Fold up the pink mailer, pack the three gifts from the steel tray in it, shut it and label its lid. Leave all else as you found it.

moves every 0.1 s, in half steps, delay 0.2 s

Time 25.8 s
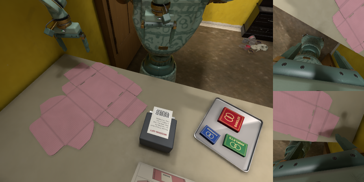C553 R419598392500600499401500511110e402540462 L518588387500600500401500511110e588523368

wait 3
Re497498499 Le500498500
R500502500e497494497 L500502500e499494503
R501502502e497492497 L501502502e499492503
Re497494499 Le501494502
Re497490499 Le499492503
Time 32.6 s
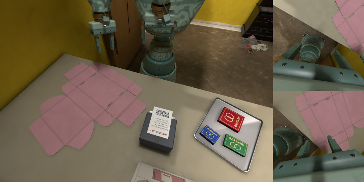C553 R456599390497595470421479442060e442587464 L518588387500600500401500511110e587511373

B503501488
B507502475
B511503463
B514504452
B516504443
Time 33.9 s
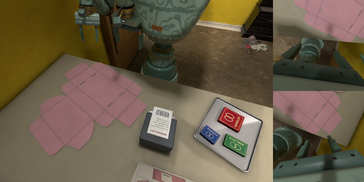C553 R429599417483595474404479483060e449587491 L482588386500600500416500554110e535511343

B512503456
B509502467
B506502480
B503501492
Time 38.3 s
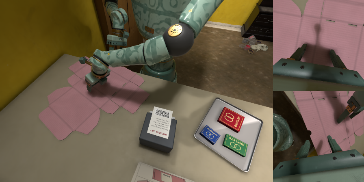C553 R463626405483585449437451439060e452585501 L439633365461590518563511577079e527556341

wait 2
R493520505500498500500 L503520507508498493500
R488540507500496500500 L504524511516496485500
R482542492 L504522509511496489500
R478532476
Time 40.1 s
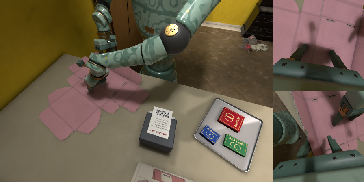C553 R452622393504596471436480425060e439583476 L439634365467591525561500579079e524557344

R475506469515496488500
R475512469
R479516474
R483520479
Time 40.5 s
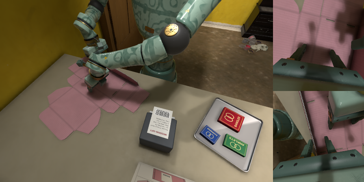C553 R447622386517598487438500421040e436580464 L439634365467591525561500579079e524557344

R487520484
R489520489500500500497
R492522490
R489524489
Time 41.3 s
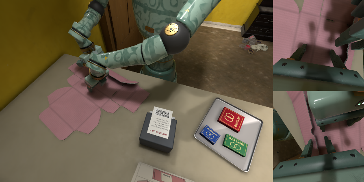C553 R443627382518598488438502421039e437580459 L439634365467591525561500579079e524557344

R493526494
hold
hold
hold
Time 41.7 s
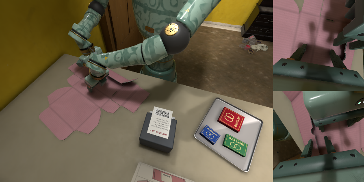C553 R443629381518598488438502421039e438580458 L439634365467591525561500579079e524557344

hold
R499510498
R504492505497500503500
R510472513
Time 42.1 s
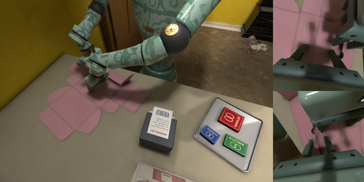C553 R443630381518598488438501421038e438580459 L439634365467591525561500579079e524557344

R518464525
R527468537e496502534
R541492555e507512551
R549516564500500500491e514518563
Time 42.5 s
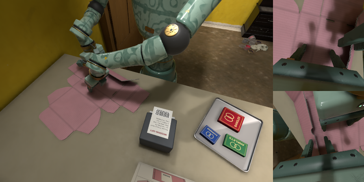C553 R446624384516598487438500422037e436580464 L439634365467591525561500579079e524557344

R535522544
R513518516499500498471 L501512504500500500491
L503492490504492499500
R501504502502500499500 L502466473507482497500
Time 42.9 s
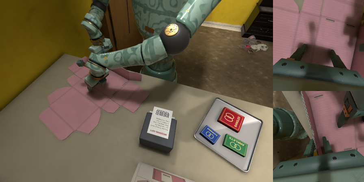C553 R453626395516598486438499421013e439583473 L439634365467591525561500579075e525557344

L507442457514472499500e524468456
L514440449520464496500
L521450444530454495500
L523460444536444494500
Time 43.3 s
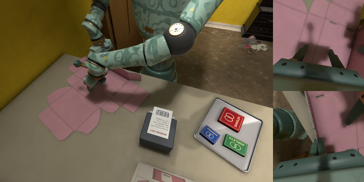C553 R453626394516598486438499421003e439583473 L441626358465590527548492588070e530552336

L527468444538440492500
L530472441539440491500
R499498503499500496500 L530476439540440493500
R497490503494500491500 L528482440538440493500
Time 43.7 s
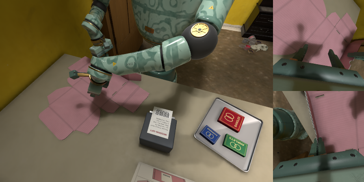C553 R453626394517598486438499422003e439583473 L445618348458585533513470594070e538550330

R497484503491500488500 L520490441538440493500
R498480505490500487500 L512502444538440493500e529504491
R498478505490500487500 L502518445538440493500e513510501
R495480504492500490500 L494530446538440493500
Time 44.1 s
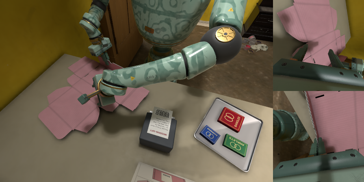C553 R453624395522596482438499421003e437582476 L451615332445576535465441573070e550551325

R496488501495500493500 L489536457532448494500
L491536465526458494500
L492522480514476499500
hold
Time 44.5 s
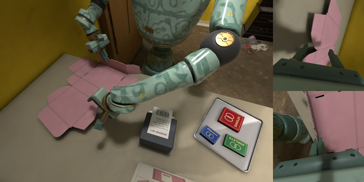C553 R452620396528593477438500421003e436581479 L449621322436571529438429534070e549555328

hold
hold
L482506514500498500500
L463512527
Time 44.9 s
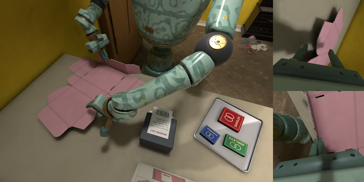C553 R452620396528593477438500421003e436581479 L449623320434570528436428527070e548556328

L457514534
L461510532
L473496524
R497500499499508498500 L487480511498500501496
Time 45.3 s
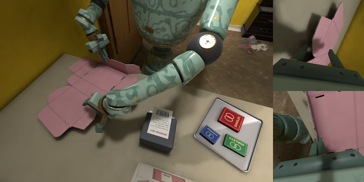C553 R452620396528593478438500421003e436581479 L441625326434569528436428526070e540558333

R474510489498544494500 L499482503493502505500
R447518480496584491500e529520525 L503492503489502511500
R430520476494606491500e540526525 L505500507488504513500
R424520472493614492500e544528515 L505502513489506515500
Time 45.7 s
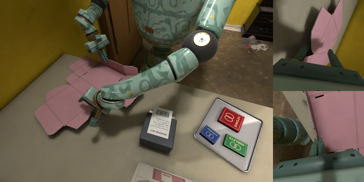C553 R448622394526592472424501435006e439583481 L439623327432569525438427529066e542557331

R421522469491616493500e552530501 L505504513489504515500
R415522465486622493500e562534488 L510510513490502513500
R404524463481632495500e572538480 L513514510489502511500
R427536477486622493500 L508502503485504517500
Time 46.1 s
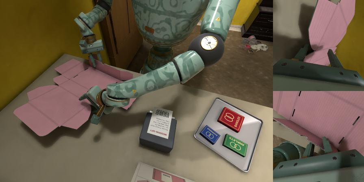C553 R436626391506593463400506498034e446587480 L439621328424562521449424540065e547560332

R453544495509578494500 L508498510473510530500
R494562500528532489500 L509494518460516546490
R507570502534510489500 L516482518456526552500
R508572503534504489500 L518468519459538553488
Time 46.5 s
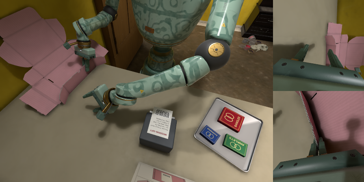C553 R421629387484593467419507559005e454590469 L441622331415550517466424555066e556570336

R495504498499498498500 L491512495512492487500
hold
L491514482
L504502499503496497500
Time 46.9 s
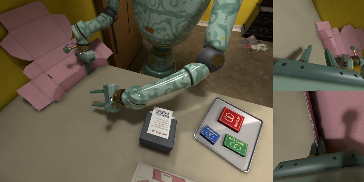C553 R421631386486595471419506559003e454591468 L442620333411541519480427565044e557573338

hold
R503504501
L501492497501500497516
L510470492509496490500
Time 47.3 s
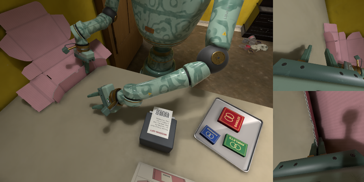C553 R421631386486595471420506559003e454591468 L442622332412544517474425561044e557572338

R507504502502500499500 L521450483518492480514
R525502497503500501500 L539438468527490470500e517400429
R544500491503500503500 L552436452533488463500e519402439
R557498486505498502500 L560450435534488461500e519426460
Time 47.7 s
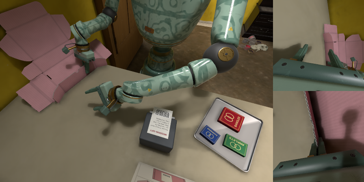C553 R422631386486595472420506559003e455591468 L445614329416552518464423553070e560558326

R564494483505496502500 L558470434532490466500e511454479
R567494484505496502500 L545480446525494475500
R566494487503496503500 L529486465515496483500
R567494489501494502500 L514490481507498491500
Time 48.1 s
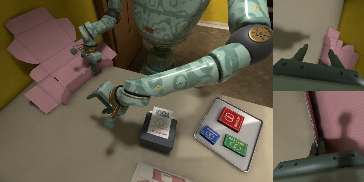C553 R435630383484595475419502558003e462593464 L457605315430567525440426531070e563546320

R567494489500492500500
R569496490500490500500
R566496493500486500500
R565496502500478500500
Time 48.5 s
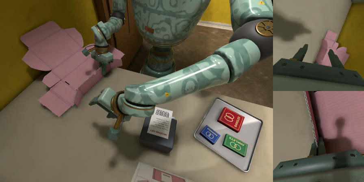C553 R449630380484596475416500554003e470594463 L460604312434570527436428527070e563545320

R559498509499472498500
R543500517499468498500
R526502522502466499500
R510502524502464499500e465496527
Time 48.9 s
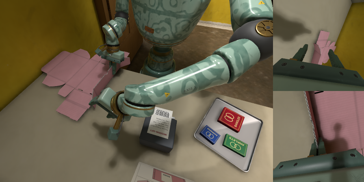C553 R463629381489595472408500538003e472595466 L460604312434570527436428527070e563545320

R498502529502462499500
R491500532502462499500
R486500531502462499500
R482502531502462499500
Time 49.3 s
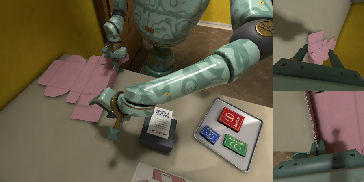C553 R464629386496595470401500511003e464594473 L460604312434570527436428527070e563545320

R479502528502462499500
R479500523502464499500
R480500521502464499500
R479500519500462500500
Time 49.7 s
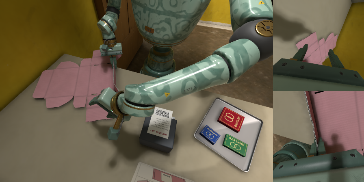C553 R460629392505595471402500481003e454591479 L460604312434570527436428527070e563545320

R479500517500462500500
R481502512503464501500
R484504508503464501500
R485504506500462500500
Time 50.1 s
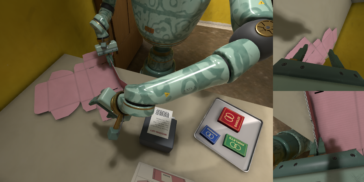C553 R456629396514595473411500454003e446587482 L460604312434570527436428527070e563545320

R484506504500462500500
R487508501503464501500e487494484
R489510500503470501500
R496506500501482502500
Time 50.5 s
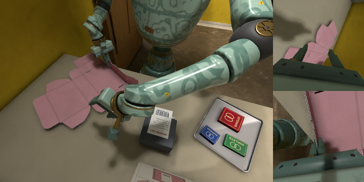C553 R452630397521595478428500430003e442584480 L460604312434570527436428527070e563545320

hold
hold
R499496503499500498500 L484524508500502500500
R499490503495500493500 L465548516500506500500
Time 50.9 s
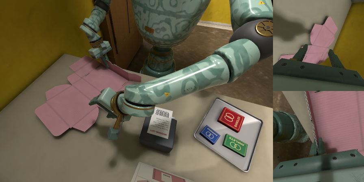C553 R451631397523595480436499423003e441584479 L460604312434570527436428527070e563545320

R496484501492500490500 L450566526500508500500
R497480503490500487500 L443572529500506500500
R499480503490500487500 L452562530500504500500
R499482503491502488500 L467542526
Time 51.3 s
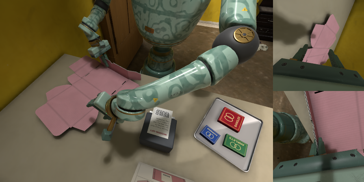C553 R451629397528593477437499423003e440583482 L452615316435570531437428529070e549553327

R501488502493500494500 L484522515
R500494500
hold
hold
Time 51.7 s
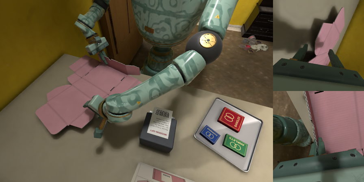C553 R450625397533590472437499423003e439582484 L446623320436570532437428530070e542557331

hold
hold
L499498503
hold
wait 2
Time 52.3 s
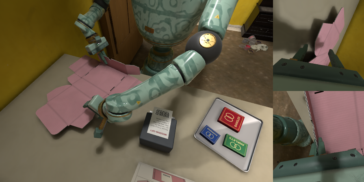C553 R450625397533590472437499423003e439582484 L446623320435570531437428530070e542557331

L489506515500498500500
L476512531500496500500
L467514537500496500500
L466510533
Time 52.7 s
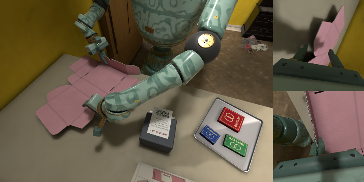C553 R450625397533590472437499423003e439582484 L443624324435569531437428529070e541557333

L473496524
R502500499503500497500 L487480511495500504496
R501506497517500489500 L501482508478506526500e547504477
R499510492534498482500 L513492510459514548500
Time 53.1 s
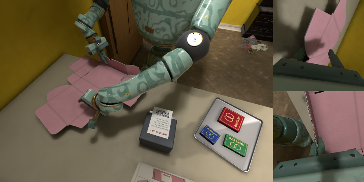C553 R450626397534590472436500423003e439582484 L437624329434569529437428530067e538557334

R498516490545496482500 L519496514450518558500
R500520494545496484500 L520490518449520561490
R502518499539494489500 L521474522454532559500
R503514501529494493500 L526458526456546558488
